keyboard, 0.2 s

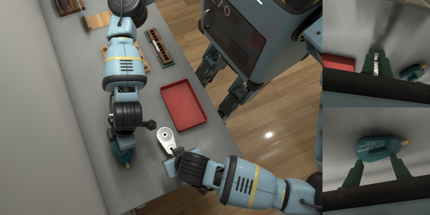R -138 793 214, -24 97 -11, 39 -1 -92, 58. L 52 806 163, -14 94 30, -92 -1 -39, 9. Base. Camera 856, 0 92 40, 100 0 0

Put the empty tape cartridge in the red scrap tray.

R> a7 r21 w28 L> d10 r13 w35 x9
